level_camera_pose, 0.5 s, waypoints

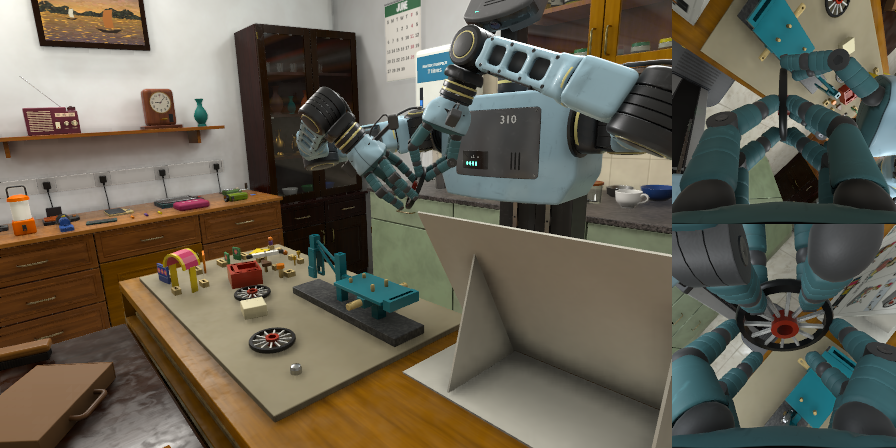R 127 140 828, 69 73 -3, -20 15 -97, 81, tips 19 -48 131, 19 49 131, -19 30 131, -19 -30 131. L 160 98 816, -38 91 18, -91 -40 11, 2, tips 19 8 131, 19 -10 131, -19 -9 131, -19 9 131. Base. Camera 404, -1 23 97, 100 6 0
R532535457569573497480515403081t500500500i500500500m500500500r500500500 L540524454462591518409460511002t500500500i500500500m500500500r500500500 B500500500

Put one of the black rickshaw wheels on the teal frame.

R532535457569573497480515403086t500497500i500504500m500504500r500496500 L540524454462591518409460511000t500484492i500525486m500524486r500478488
